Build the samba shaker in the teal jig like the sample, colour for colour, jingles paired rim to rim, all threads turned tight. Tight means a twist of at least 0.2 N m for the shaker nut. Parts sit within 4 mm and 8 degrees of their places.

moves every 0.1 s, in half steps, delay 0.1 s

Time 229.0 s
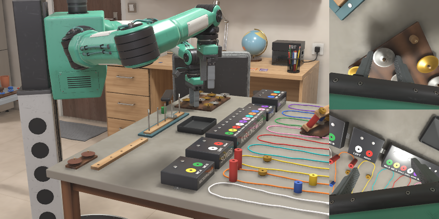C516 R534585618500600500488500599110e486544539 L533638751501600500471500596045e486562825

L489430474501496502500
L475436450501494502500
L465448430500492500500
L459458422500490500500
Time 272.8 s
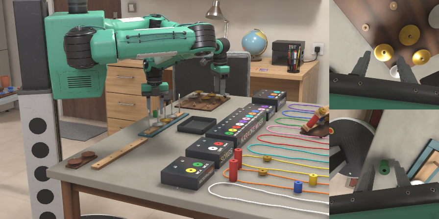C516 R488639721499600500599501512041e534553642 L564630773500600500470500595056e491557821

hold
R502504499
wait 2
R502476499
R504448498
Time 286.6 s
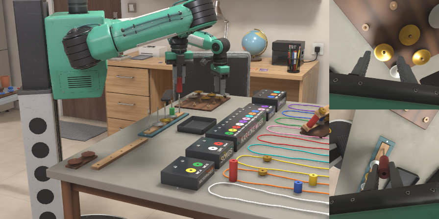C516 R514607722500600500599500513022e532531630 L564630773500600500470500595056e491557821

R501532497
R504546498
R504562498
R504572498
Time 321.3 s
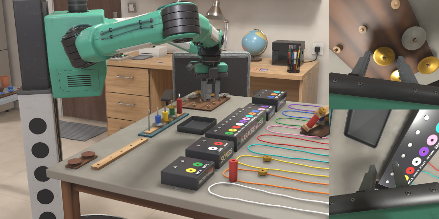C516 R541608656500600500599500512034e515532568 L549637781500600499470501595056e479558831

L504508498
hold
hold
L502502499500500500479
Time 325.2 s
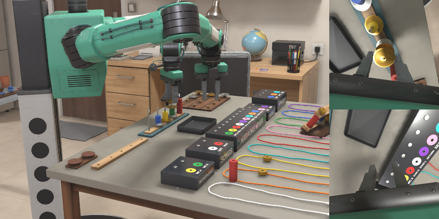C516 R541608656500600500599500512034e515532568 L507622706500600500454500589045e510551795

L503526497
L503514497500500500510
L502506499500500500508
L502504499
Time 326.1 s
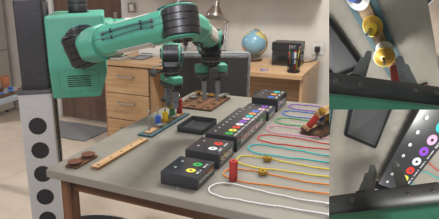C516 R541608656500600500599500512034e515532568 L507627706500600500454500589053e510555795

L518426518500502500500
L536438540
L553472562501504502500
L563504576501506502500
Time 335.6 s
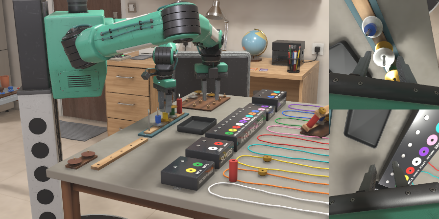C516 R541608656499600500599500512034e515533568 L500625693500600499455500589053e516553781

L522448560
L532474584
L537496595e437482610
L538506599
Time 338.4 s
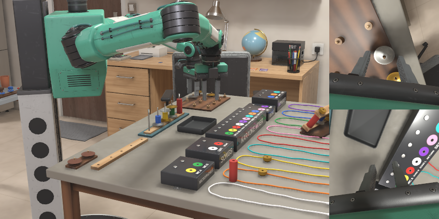C516 R541608656500600500599500512034e515532568 L534636789500600499455500589056e464556839

L502512499
hold
hold
L504502498500500500479
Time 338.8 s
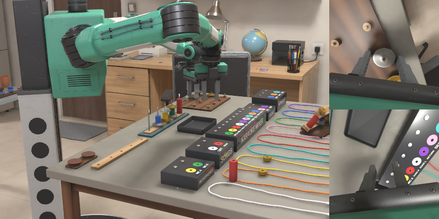C516 R541608656500600500599500512034e515532568 L534638789500600500455500589056e464557839

hold
hold
L501504497
hold
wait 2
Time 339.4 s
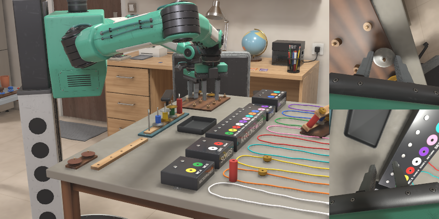C516 R541608656500600500599500512034e515532568 L534638789500600500455500589044e464557839

L502470499e479482511
L501440493e474470511
L490440461
L478460425
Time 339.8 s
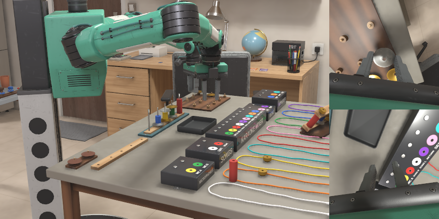C516 R541608656500600500599500512034e515532568 L534630787500600499454501589044e464554839

L473472407
L472478404
L469480403e523488486
L469480403e526482485
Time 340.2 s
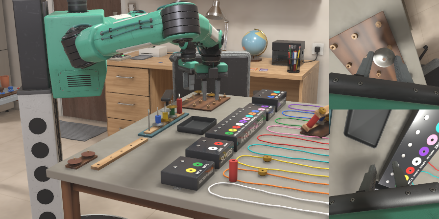C516 R541608656499600500599501512034e515533568 L526623765500600500455500589044e472551835

L469480403e532484478
L471480402e537486474
L471482402e540486471
L471478402
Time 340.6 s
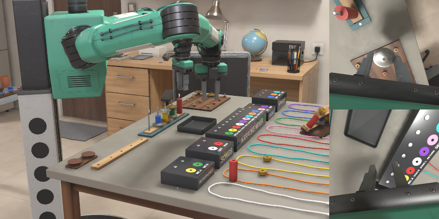C516 R541608656499600500599501512034e515533568 L519618747500600500455500589044e481549828

L469480403
L470480404
L471480402
L471480402e549472435
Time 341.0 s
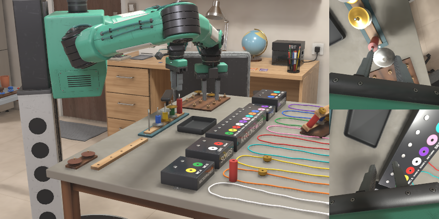C516 R541608656500600500599500512034e515532568 L512613726500600500455500589044e495547816

L471480402500500500500e547472431
L469484403e544478428
L470504406
L473524414
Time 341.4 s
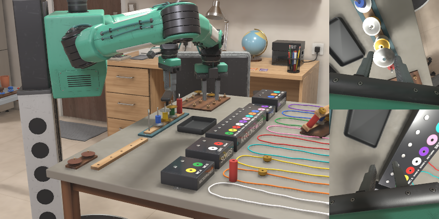C516 R541608656500600500599500512034e515532568 L504609705500600500455500589044e508542797

L483538436
L490542461
L495528483
L500510494
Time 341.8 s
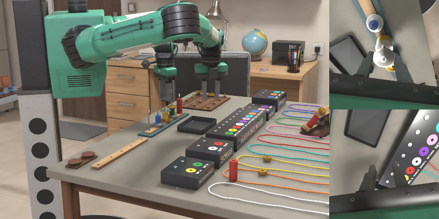C516 R541608656500600500599500512034e515532568 L500616693500600500455500589044e515546782

hold
hold
L502512499
L502522499
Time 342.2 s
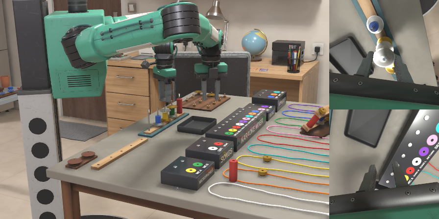C516 R541608656500600500599500512034e515532568 L500617693500600500455500589044e516547781

L502522499
L502516499
L502516499
L501520497
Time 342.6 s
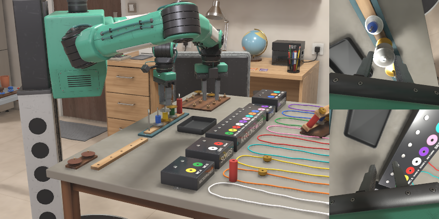C516 R541608656500600500599500512034e515532568 L500621693500600500455500589044e516549781

L503528497
L504534498
L502526499
L502514499500500500510
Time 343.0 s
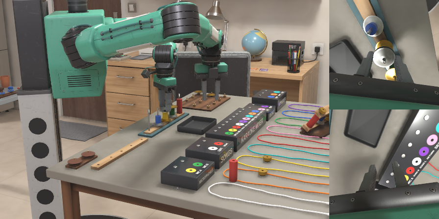C516 R541608656500600500599500512034e515532568 L500626693500600500455500589044e516553781

L501506497500500500509
hold
L504504498
L504504498
hold
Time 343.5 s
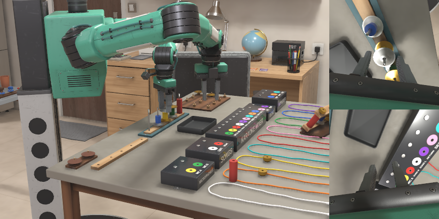C516 R541608656500600500599500512034e515532568 L500627693500600500455500589053e516554781

hold
L502468499
L504434505500500500503e488444524
L515432531
L527450562501502502500
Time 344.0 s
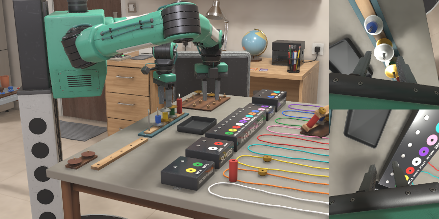C516 R541608656499600500599500512034e515532568 L500620693500600499455501589054e515549782

L535476587501504502500
L538498599500506500500
L539508601500506500500
L541508600503504501500
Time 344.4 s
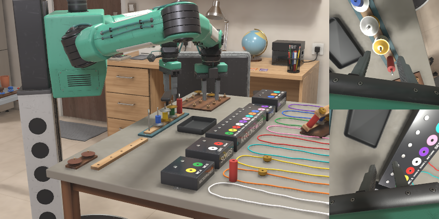C516 R541608656500600500599500512034e515532568 L507613711500600499457501590056e506545801

L541508600503504501500e418494596
L541508600500506500500
L541508600500506500500
L540508603502504499500
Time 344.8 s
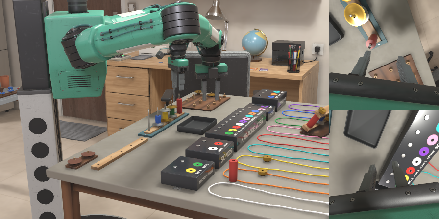C516 R541608656499600500599501512034e515533568 L515614733500600499461501592056e492546819

L540510603502504499500
L539508601503504501500e419498557
L541508600501504502500
L541508602500506500500
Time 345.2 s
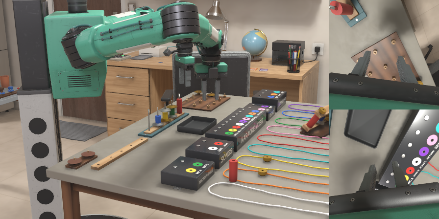C516 R541608656500600500599500512034e515532568 L525615759500600500464500593056e474548833

L540510603502506499500
L540508603502504499500
L541508602502504499500e442500528
L541514600502504499500
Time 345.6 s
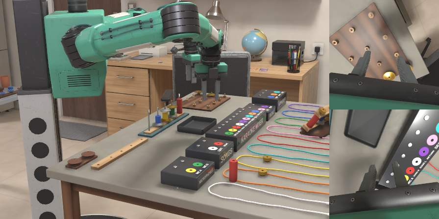C516 R541608656500600500599500512034e515532568 L533617781500600499468500595056e465549839

L537534591500504500500
L531554580
L524558559
L516552534502500499500
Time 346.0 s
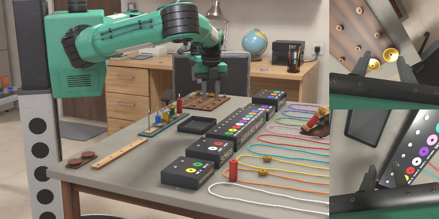C516 R541608656500600500599500512034e515532568 L540623799500600499470501595056e462552840

L510530513
L505510502
hold
hold
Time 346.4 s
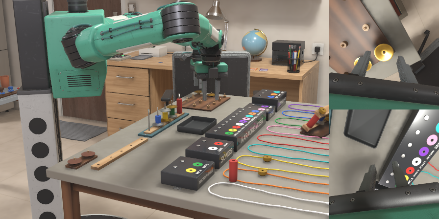C516 R541608656500600500599500512034e515532568 L542630804500600500470500595056e462555840

L502516499
L502528499
L504530498e488502507
L503524497e487498505
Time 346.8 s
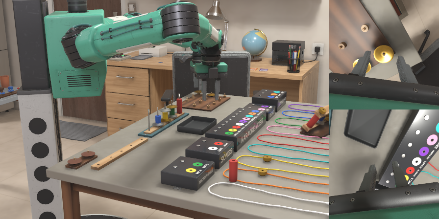C516 R541608656500600500599500512034e515532568 L542633804500600500470500595056e463556840

L503518497
L501512497
hold
L502504499
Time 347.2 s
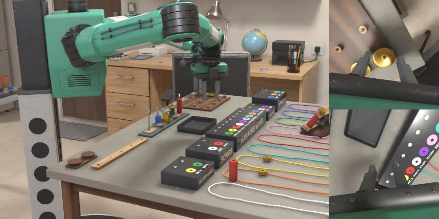C516 R541608656500600500599500512034e515532568 L542636804500600500470500595056e464556839

L504502498500500500479
L504504498
hold
hold
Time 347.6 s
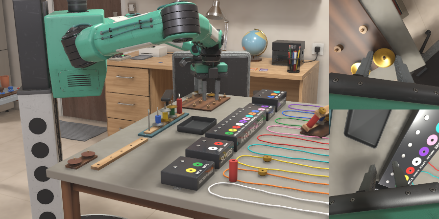C516 R541608656500600500599500512034e515532568 L542636804500600500470500595045e464556839

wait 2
L501468497
L498438490
L486442454
L471466419501496502500
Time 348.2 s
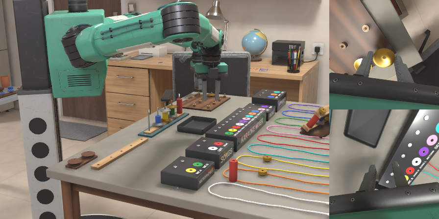C516 R541608656499600500599501512034e515532568 L542629803500600500470501595045e462554840

L466478401e494486502
L465484398500496500500e500486500
L464486396500496500500e506488498
L462486397499496503500e514490492
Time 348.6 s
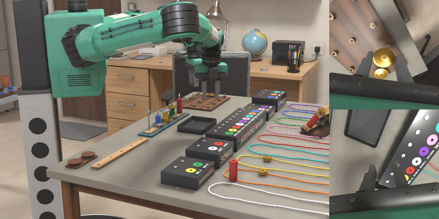C516 R541608656500600500599500512034e515532568 L534623784500600500468500595045e465551838

L463486398499496503500e518490491
L465484398498496501500e523490486
L464484396500496500500e531488481
L464486396500496500500e536488477
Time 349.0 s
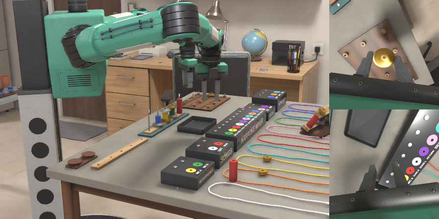C516 R541608656500600500599500512034e515532568 L525619761500600500465500594045e474549833

L465486398500496500500e543486467
L465486398498496501500e545486462
L465486398498496501500e547486457
L465486398499496503500e551486449
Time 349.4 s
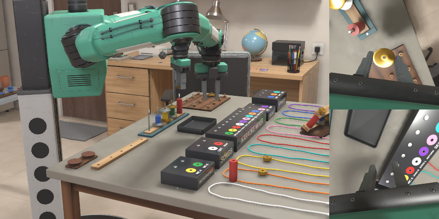C516 R541608656500600500599500512034e515532568 L516615739500600500462500592045e488547823

L463486398501496502500e554484437
L463484398500496500500e552480431
L463484398498496501500
L465486398498496501500
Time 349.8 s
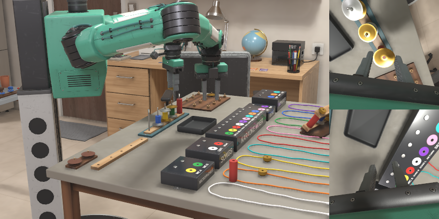C516 R541608656500600500599500512034e515532568 L508612717500600501459499591045e503544806

L465486398500496500500
L465490398500496500500
L466506400498496501500
L469526407498496501500e528500411
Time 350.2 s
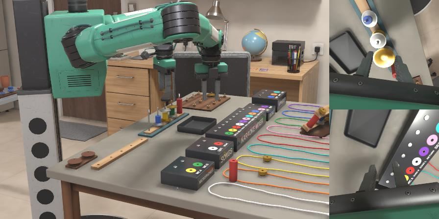C516 R541608656500600500599500512034e515532568 L499608695500600501456500590045e514542784

L477540432
L485544458
L494530481
hold
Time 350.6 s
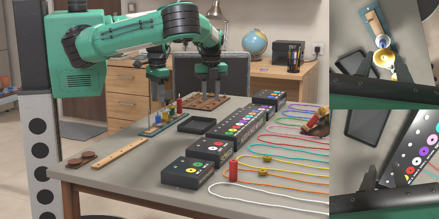C516 R541608656500600500599500512034e515532568 L493615680500600500454500589045e519545766

hold
hold
hold
hold
L503512497
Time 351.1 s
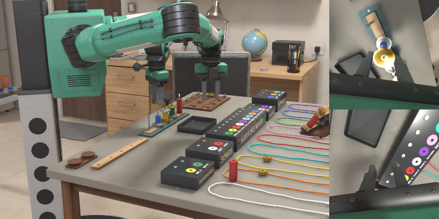C516 R541608656500600500599500512034e515532568 L493616680500600500454500589045e519546766

L503520497
L501520497
L501522497
L502540499
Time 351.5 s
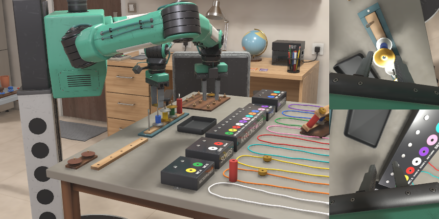C516 R541608656500600500599500512034e515532568 L493619679500600500454500589045e520548765

L502554499
L502540499
L503520497500500500510
L503508497500500500508
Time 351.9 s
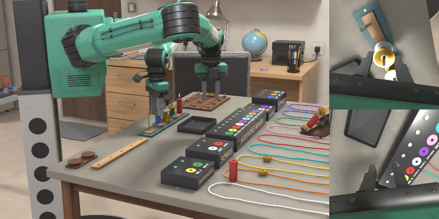C516 R541608656500600500599500512034e515532568 L493627680500600500454500589045e520553764

hold
hold
hold
hold
L505470502
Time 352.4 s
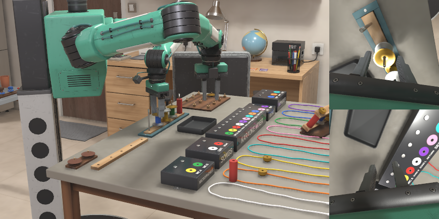C516 R541608656500600500599500512034e515532568 L493628679500600500454500589053e520553764

L509442511500500500503
L526454541
L544482575e471470598
L552498591
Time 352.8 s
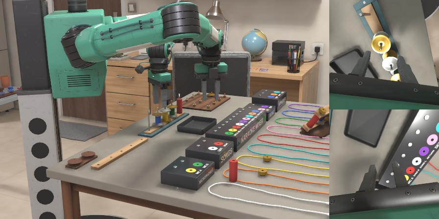C516 R541608656500600500599500512034e515532568 L496619686500600499454501589056e519548771

L553504593
L555508592
L554508590
L552508591
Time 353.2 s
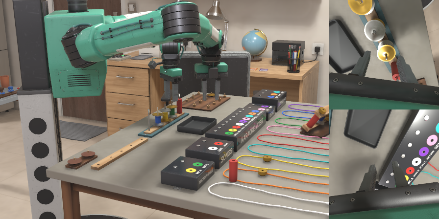C516 R541608656500600500599500512034e515532568 L508619707500600499454501589056e510547793

L553508593e434490594
L553508593
L552506591
L555506592
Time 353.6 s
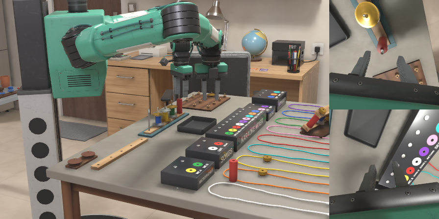C516 R541608656500600500599500512034e515532568 L519620727500600499454501589056e499547811

L555508592
L553508593e435498559
L553506593e439492551
L552506591
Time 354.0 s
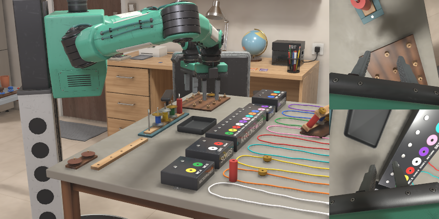C516 R541608656500600500599500512034e515532568 L531621748500600499455501589056e488548823

L552508591
L555508592
L555508592
L553506593
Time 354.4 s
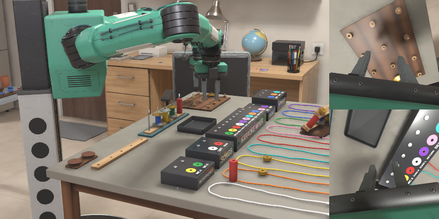C516 R541608656500600500599500512034e515533568 L542622768500600499455501589056e480549829

L553508593e466498522
L551518589e474500517
L548530582
L536540563502500499500
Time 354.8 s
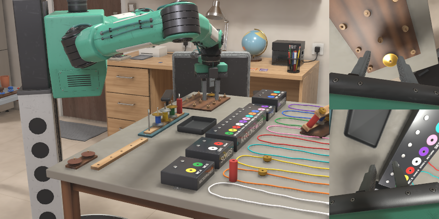C516 R541608656500600500599500512034e515532568 L553625788500600499454501589056e477550832

L525540540
L513526516
hold
hold
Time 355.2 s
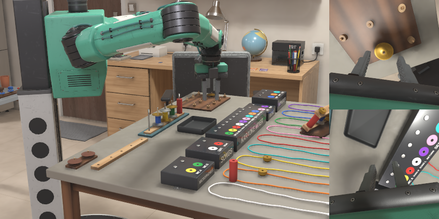C516 R541608656500600500599500512034e515532568 L557631796500600500454500589056e478554831

hold
L502518499
L502532499
L501534497
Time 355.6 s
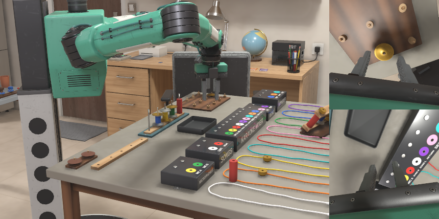C516 R541608656500600500599500512034e515532568 L557633796500600500454500589056e478554831

L503528497
L504520498
L502514499
hold
